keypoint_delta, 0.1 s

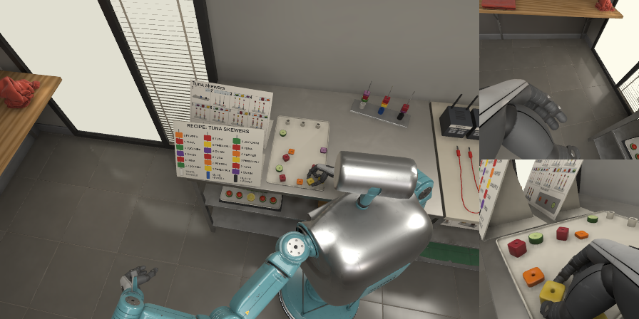R 258 1412 739, -58 77 -27, -42 0 91, 13, tips 15 27 124, 16 67 125, 6 44 71. L -367 1093 257, 41 67 62, 90 -42 -14, 36, tips 15 -21 125, 21 -72 126, 4 -72 125. Base. Camera 1433, -5 85 52, 100 6 0

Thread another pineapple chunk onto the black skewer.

R500500500494499512505499488t501511497i501490497m500500497 L500500500t500500500i500500500m501500500
